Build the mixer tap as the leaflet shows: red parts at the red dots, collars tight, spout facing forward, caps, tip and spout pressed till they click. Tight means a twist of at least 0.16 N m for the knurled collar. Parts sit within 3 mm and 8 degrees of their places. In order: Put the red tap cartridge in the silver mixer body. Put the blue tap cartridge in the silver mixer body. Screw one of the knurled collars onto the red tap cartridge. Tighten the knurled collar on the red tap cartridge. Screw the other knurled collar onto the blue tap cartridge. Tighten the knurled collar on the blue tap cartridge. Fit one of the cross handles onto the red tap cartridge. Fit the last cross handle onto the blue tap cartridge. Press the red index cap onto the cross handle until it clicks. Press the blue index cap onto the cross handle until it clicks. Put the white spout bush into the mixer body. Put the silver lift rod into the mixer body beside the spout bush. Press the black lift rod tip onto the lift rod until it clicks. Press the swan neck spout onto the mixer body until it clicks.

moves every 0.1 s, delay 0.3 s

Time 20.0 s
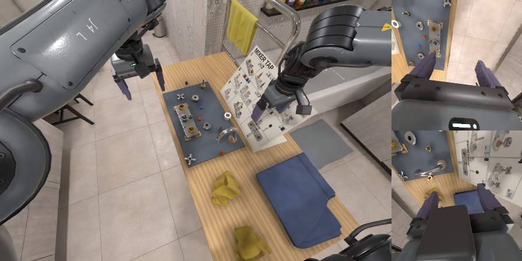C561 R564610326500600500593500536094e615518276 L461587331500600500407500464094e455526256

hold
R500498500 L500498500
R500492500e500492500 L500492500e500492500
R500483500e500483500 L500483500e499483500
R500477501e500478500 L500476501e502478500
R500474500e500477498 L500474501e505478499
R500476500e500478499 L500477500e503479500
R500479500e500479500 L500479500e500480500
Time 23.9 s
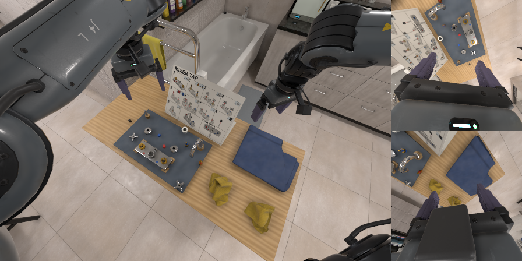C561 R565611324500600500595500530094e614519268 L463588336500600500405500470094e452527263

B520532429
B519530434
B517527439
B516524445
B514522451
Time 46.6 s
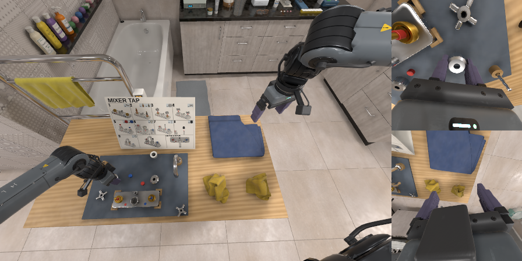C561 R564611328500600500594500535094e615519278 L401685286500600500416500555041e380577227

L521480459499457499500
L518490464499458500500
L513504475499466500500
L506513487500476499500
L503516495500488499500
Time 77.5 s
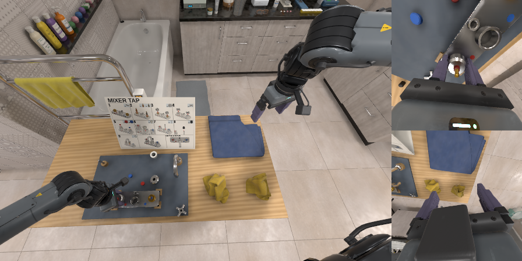C561 R564611328500600500594500535094e615519278 L412688264500600500544500410041e374576217

hold
L500500500500503500513
hold
hold
L500500500500502500500
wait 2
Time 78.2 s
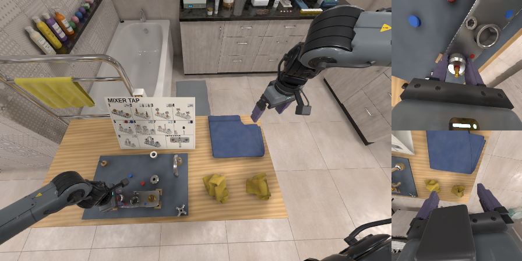C561 R563611329500600500593500537094e616519280 L413688263500600500543500409041e376577215

L500497500
L500490500
L500481500e497487496
L500470500
L502466501500498500500
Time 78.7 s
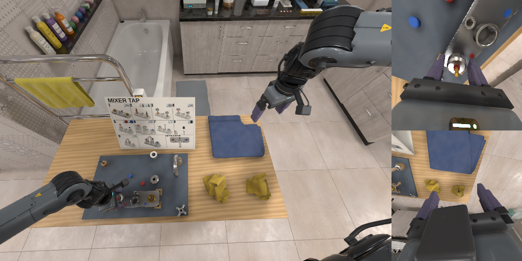C561 R564611328500600500594500535094e615519278 L412686264500600500539500408054e374575216

L507472505500492500500
L516482510499482500506
L529491518499468500500
L539499524500458500500
L545503527500453500500e524510543
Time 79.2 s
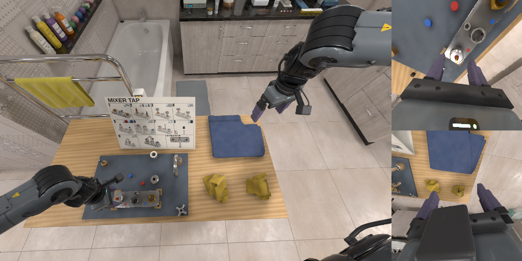C561 R565611329500600500593500536094e617519279 L418672266500600500553500415054e376569216

L546507528500451500500e528512543
L545510528500451500500e530517539
L539514524500452500500e528518532
L530519517500457500500
L519520511501467500500
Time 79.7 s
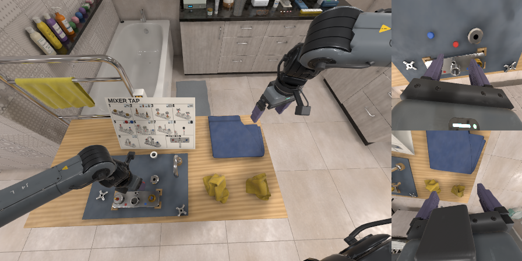C561 R564611328500600500594500535094e615519278 L439674281500600500599500486060e388575239

L509517505501480500500
L502512502500491500500
hold
L500501500
hold
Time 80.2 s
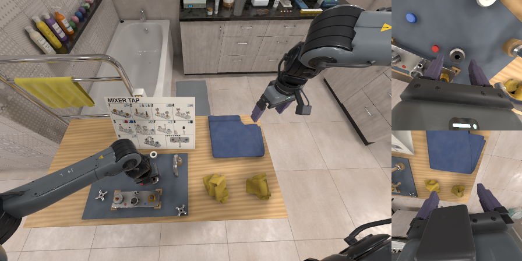C561 R563611329500600500593500537094e616519280 L449683285500600500592500539060e397584244

hold
L500507500
L500514501
L500518500
L499518500
L500514500
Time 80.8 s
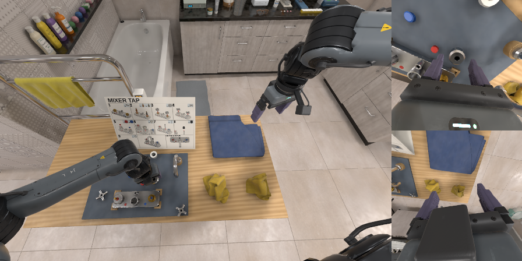C561 R564611328500600500594500535094e615519278 L449685286500600500593500537060e396585246

L500508500501500500460
L500504500501500500460
L500501500500500500460
hold
L500499500500500500460
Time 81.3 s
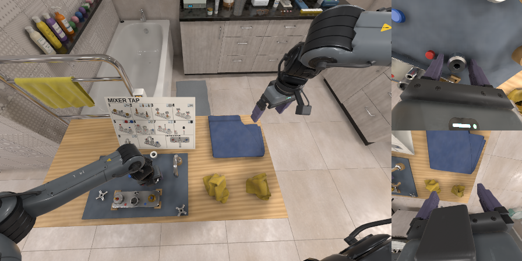C561 R564611328500600500594500535094e615519278 L448692286500600500593500537060e397589246

L499500500500500500460
L500499500
L500493501500499500500
L500486500500496500500
L500480499500484500500
